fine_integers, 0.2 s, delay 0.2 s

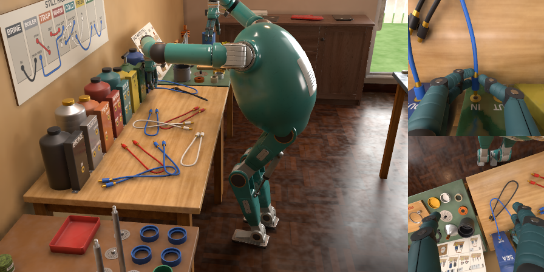R 328 -177 300, 0 0 -100, 0 100 0, 126, tips 0 -75 146, 12 74 147, -12 74 147. L 582 65 68, -4 -1 -100, -20 98 -1, 7, tips 0 12 145, 12 -11 146, -12 -13 147. Base. Camera -459 1879 821, 34 -82 -45, -93 -37 -2
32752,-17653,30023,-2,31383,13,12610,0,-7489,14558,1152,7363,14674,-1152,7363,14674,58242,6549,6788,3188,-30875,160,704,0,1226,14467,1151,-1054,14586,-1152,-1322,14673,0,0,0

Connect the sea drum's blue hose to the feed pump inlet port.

32724,-17633,30050,-5,31381,17,12610,0,-7487,14560,1151,7360,14675,-1151,7360,14675,59599,6960,6848,3154,-30882,187,0,0,-1122,13196,1152,731,13694,-1151,768,13680,-4,-4,0
